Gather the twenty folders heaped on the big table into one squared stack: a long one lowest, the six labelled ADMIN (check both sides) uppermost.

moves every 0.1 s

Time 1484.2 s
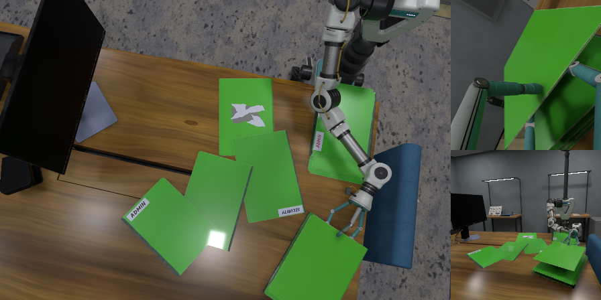C576 R610826246447521418511598517061t500522684i534529700m466529700e607821385

hold
hold
hold
R501500501
hold
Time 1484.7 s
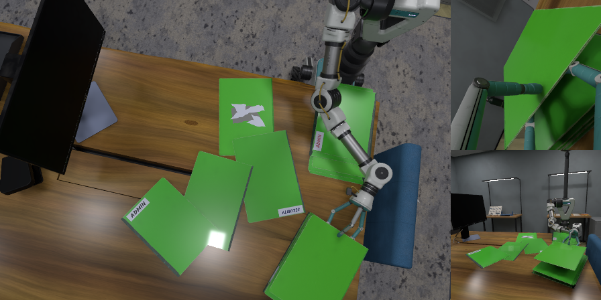C576 R610826246447521418511598517061t500522684i534529700m466529700e607820385

hold
R501508500501500499500
R502516500503500498500
R502523500504500497500
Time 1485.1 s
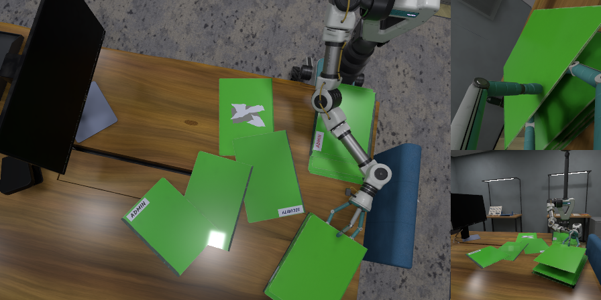C576 R610829245447523418513597520061t500522684i534529700m466529700e608821385

R502525500505500497500
R501523500
R501518501
R501511501
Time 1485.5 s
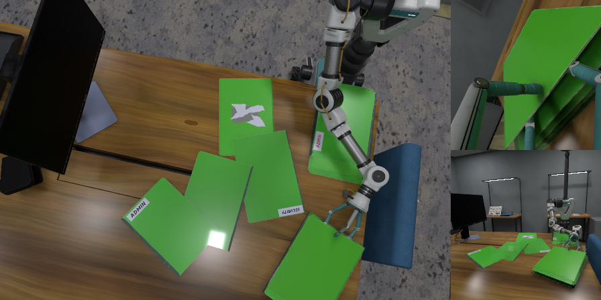C576 R610837245448528419515596523061t500522684i534529700m466529700e610821385

R501505501
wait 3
R501500501
hold
R502500501
hold
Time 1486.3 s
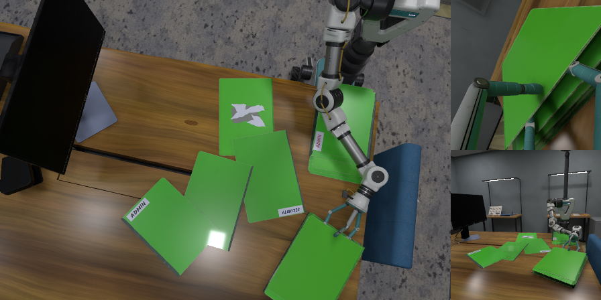C576 R610837245448528419515596523061t500522684i534529700m466529700e610821385

hold
hold
Rt500485509i505503500m495503500
Rt500481510i509505500m491505500
Rt500481510i512507500m488507500
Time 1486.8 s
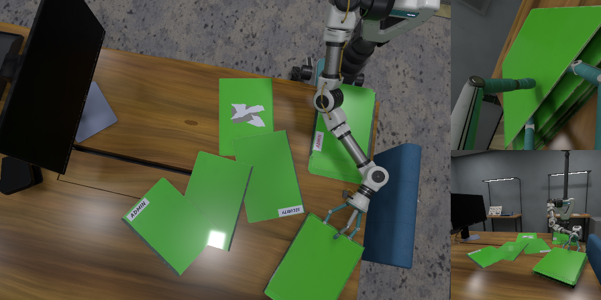C576 R610837245448527419515596523060t500507692i540532700m460532700e610821385

R501500501500500500500t500479509i506504500m496503500
Rt500483507i498499500m502499500
Rt500489505i492495500m508495500
Rt500497501i488493500m506496500
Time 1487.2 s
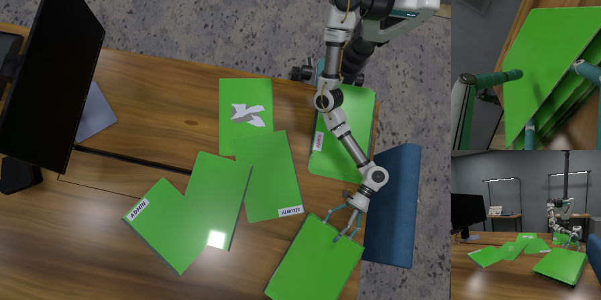C576 R610837245448528419515596523062t500488700i539532700m461532700e610821385

Rt500501500i495497500m503498500
Ri500499500
Ri505502500
Ri507502500m499500500
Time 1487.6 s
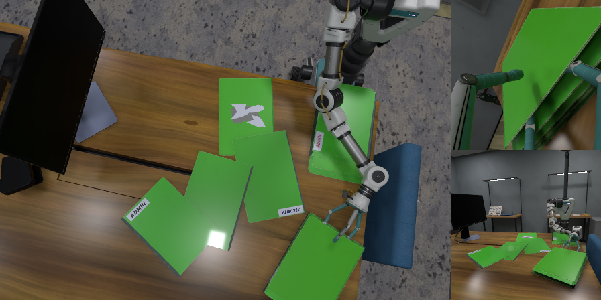C576 R610837245448528419515596523059t500489700i537531700m463531700e610821385

Ri508502500
Ri502500500m499500500
Ri497499500m499500500
R501499500504500497500t500475499i488486499m511486499
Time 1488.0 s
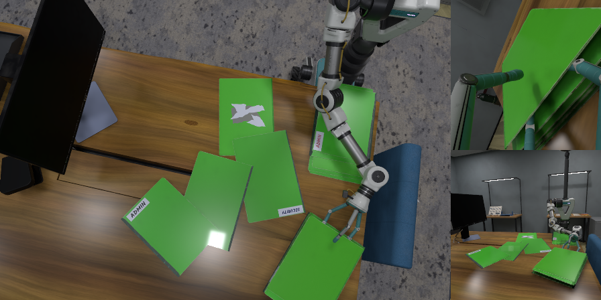C576 R610838245448528419515596524062t500489700i540531700m462531700e610821385

R500497499510500493500t500470499i494489499m507487499
R500495499516500489500t500469499i502494499m498494499
R500495500520500486500t500479500i511504500m486503500
R503496504519500487500t500487500i511505500m483506500
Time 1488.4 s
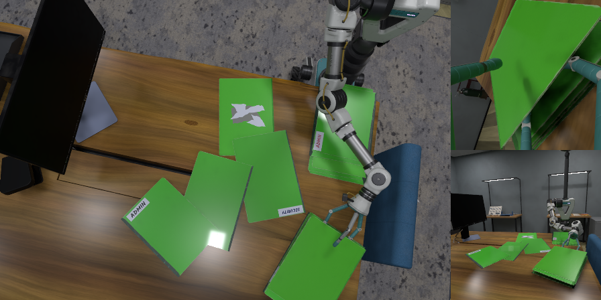C576 R610838245453548426527588540084t500451700i542524699m459524699e612818383

R509496510514500491500m486504500
R512495517510500494500m491503500
R514491521508500495500m498501500
R514481521507500496500m504500500
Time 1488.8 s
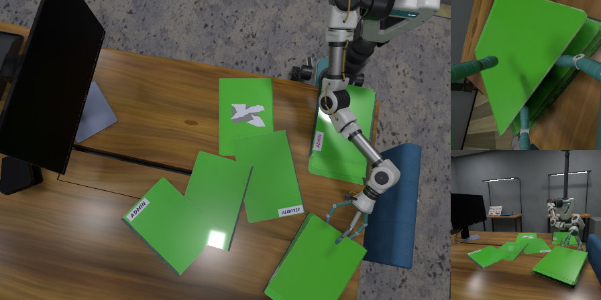C576 R614836251457560433533580551097t500447699i546527699m449527699e614816382

R513467519507500496500
R511460516506500497500
R509463513505500497500m502500500
R506474509
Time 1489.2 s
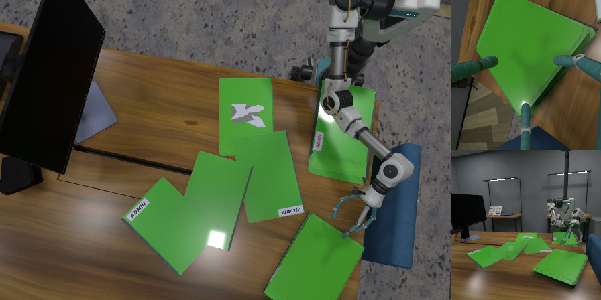C576 R618824256460566437536575556094t500447699i547526699m453527699e616814380

R504485505
hold
hold
hold
hold
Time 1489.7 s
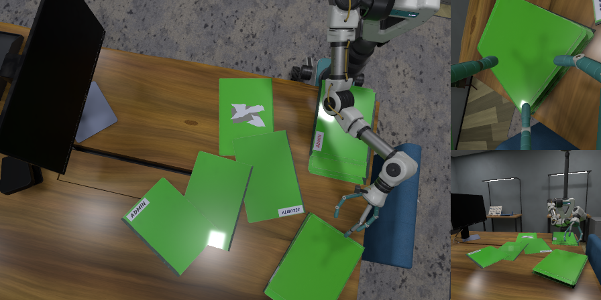C576 R618822257460567437536574556094t500447699i547526699m454527699e617812379

hold
Re487492494
Re473486491
Re462480488
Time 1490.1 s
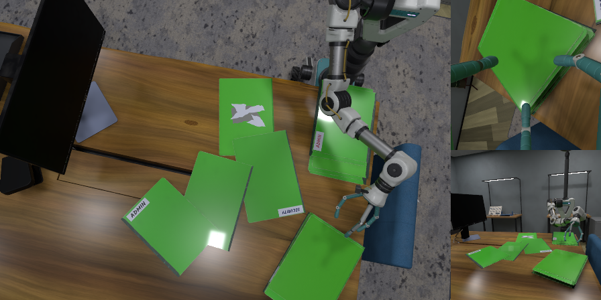C576 R618822257460567437536575556094t500447699i547526699m454527699e613811378

R500501501e460476487
Re460472487
Re462469488
Re465465488
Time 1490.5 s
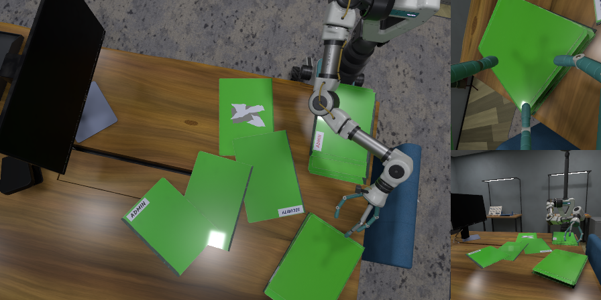C576 R618822256460566437536575556094t500447699i547526699m454527699e599803374

Re468462489
Re471459489
Re474457490
Re478455490
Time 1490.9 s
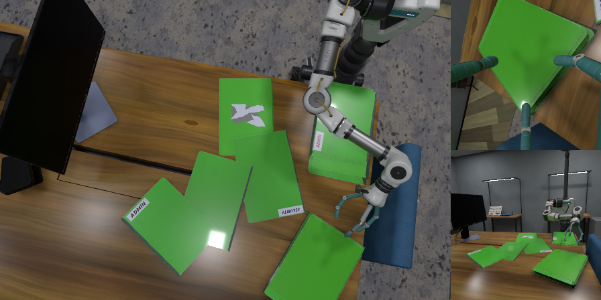C576 R618822257460566437536575556094t500447699i547526699m454527699e589791371

Re482453491
Re486451492
Re491461494
hold
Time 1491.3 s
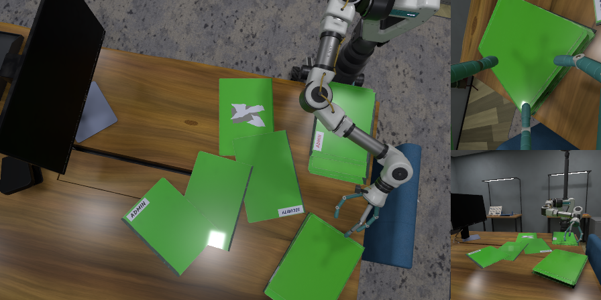C576 R618822257460566437536575556094t500447699i547526699m454527699e584776368

hold
R501500501
hold
hold
R488500508501502500500t500494500i504503500m495502500
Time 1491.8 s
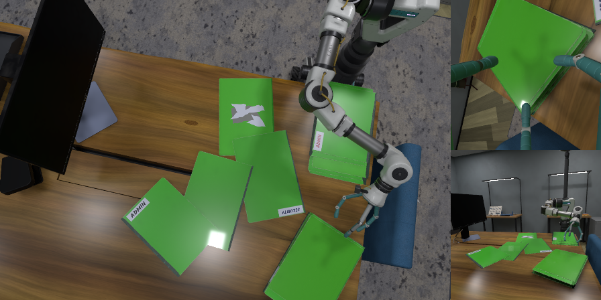C576 R618822257460567437536574556094t500447699i547526699m454527699e583773368

R474500515501503500500t500489500i509506500m491505500
R456500525501505499500t500485500i513508500m487507500
R444500532501507499500
R436500536501508499500
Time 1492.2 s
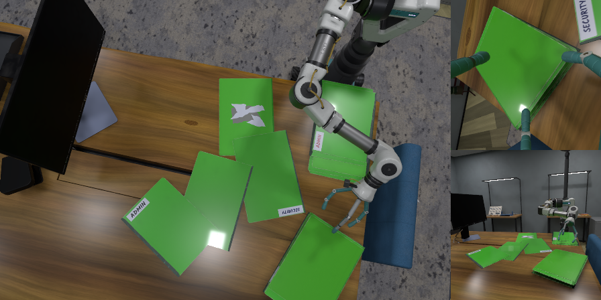C576 R606822263458568440540573555122t500432699i558534699m442533699e572774372

R432499538501509500500m498501500e447498530
R431500539501509500500e448496533
R431499539501509500500
R431500539501509500500
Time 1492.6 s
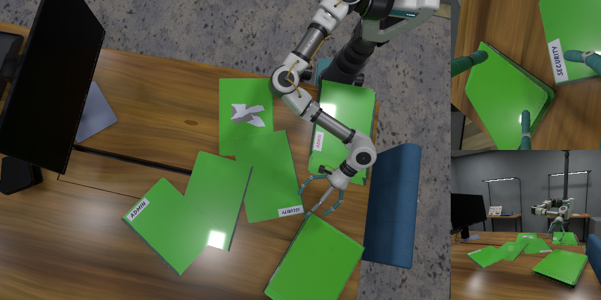C576 R582822276453569445546573551125t500431699i560535699m440534699e554774383

R431500539501509499500
R431500539501509499500
R431499539501509499500
R431499539501509500500
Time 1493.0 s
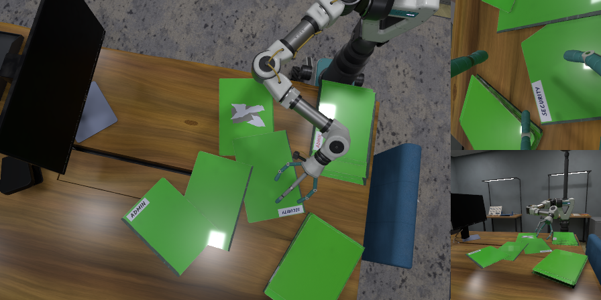C576 R558822290448570451551572547125t500431699i560535699m440534699e539773397

R431499539501509500500e466491545
R431499539501509500500
R431499539501509499500
R431499539501508499500
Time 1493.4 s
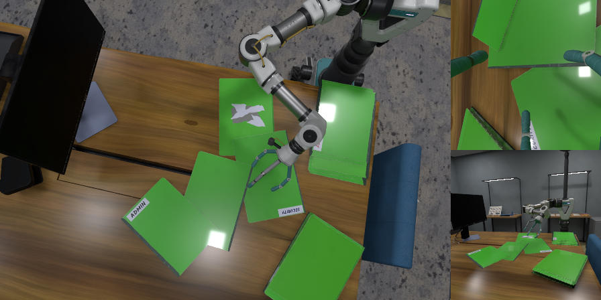C576 R533822303444571457557571542125t500431699i560535699m440534699e528771413

R431499539501508499500
R430500539501509499500
R430499539501509499500
R430499539501509500500e486488542
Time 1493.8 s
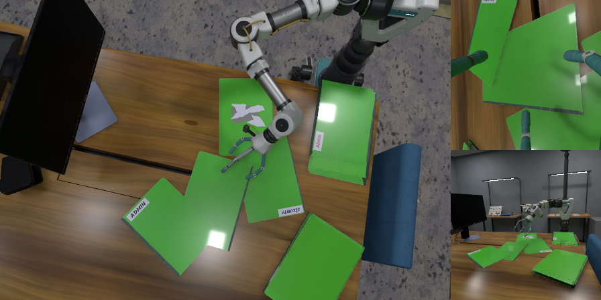C576 R509822316441572463562569537125t500431699i560535699m440534699e521769429

R430499539501509500500
R431499539501509499500
R431499539501508499500
R431499539501508499500
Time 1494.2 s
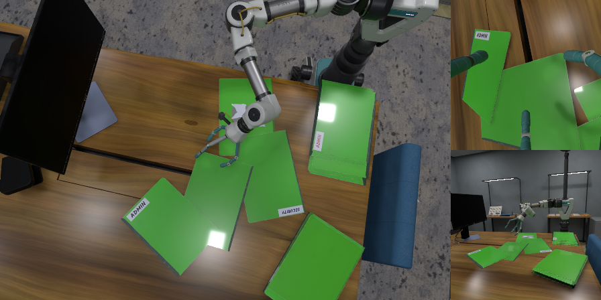C576 R485822329438573470566568532125t500431699i560535699m440534699e517765442

R430499539500509499500
R430499539500509500500
R430499539500509500500
R430499539500508500500
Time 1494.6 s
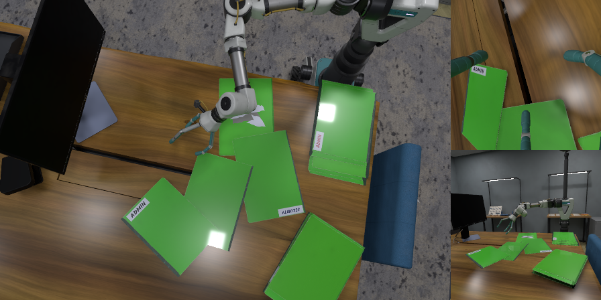C576 R461822342437574477569567525125t500431699i560535699m440534699e516764451

R430498539500508499500
R431499539500508499500
R431499539500509499500
R433499538500509500500
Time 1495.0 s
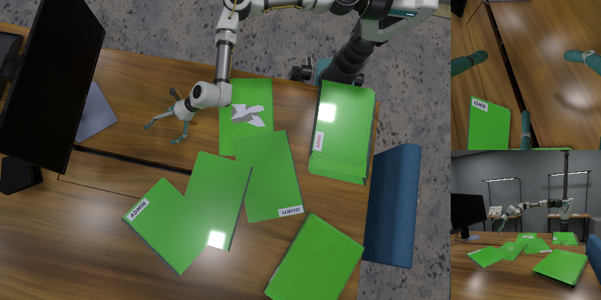C576 R436821355436575483573566519125t500431699i560535699m440534699e516763454

R436499536500508500500e500498488
R447499531501507500500e501499484
R460498524500505500500
R478498514
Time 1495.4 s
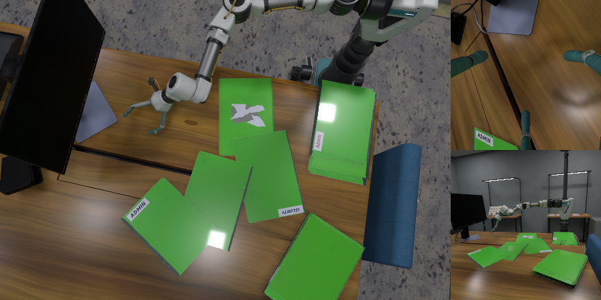C576 R417821366436576489575565513125t500431699i560535699m440534699e516763451

R491499507
hold
hold
hold
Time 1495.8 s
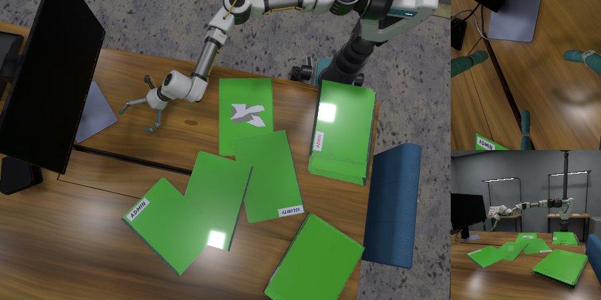C576 R414821368435576490575565512125t500431699i560535699m440534699e516763451

B500498502
B499493507
B498485515
B497476523
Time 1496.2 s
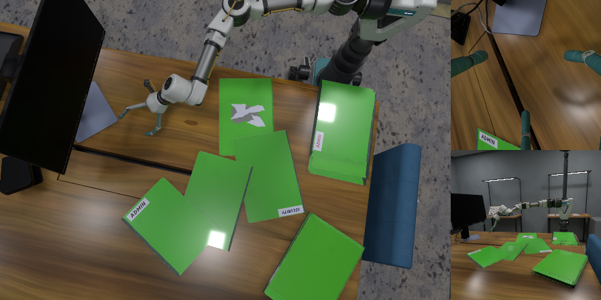C576 R414820361435575487574566514125t500431699i560535699m440534699e513763448

B497469530
B496462537
B496456543
B496451549
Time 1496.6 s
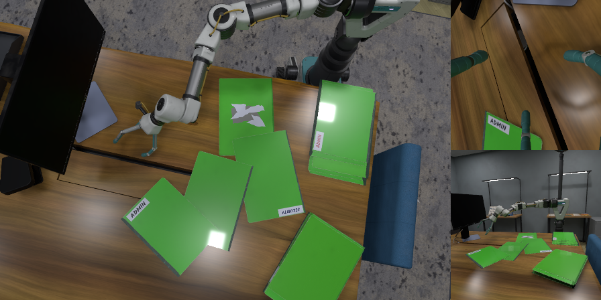C576 R410821336438576480572565523125t500431699i560535699m440534699e500763435

B496448553
B495445556
B495442557
B495441559
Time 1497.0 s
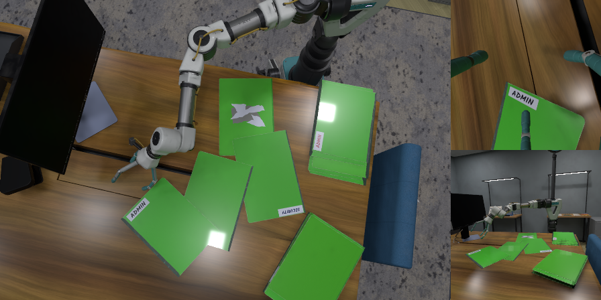C576 R411821299442576470567565535125t500431699i560535699m440534699e484763413

B496441559
B496442558
B496444555
B495448552
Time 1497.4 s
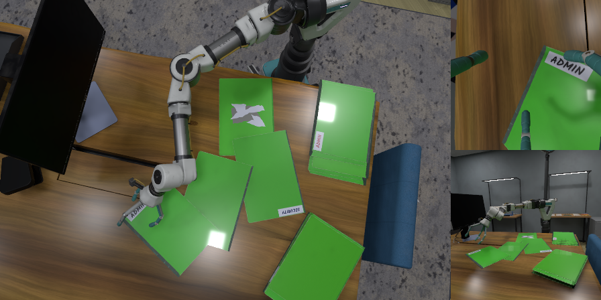C576 R419821263448576460560565546125t500431699i560535699m440534699e470763387

B495452548
B496457543
R502498502 B497463537
B497470530
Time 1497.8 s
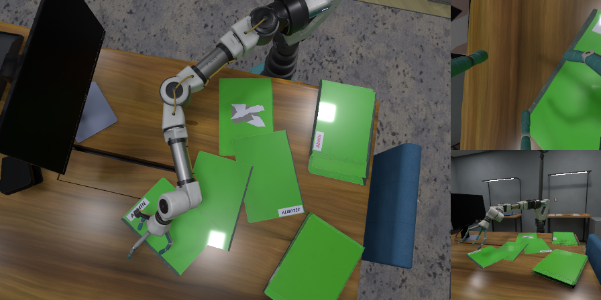C576 R429822237454576454554565553125t500431699i560535699m440534699e463763367

B497477523
B498485515
B499493507
hold
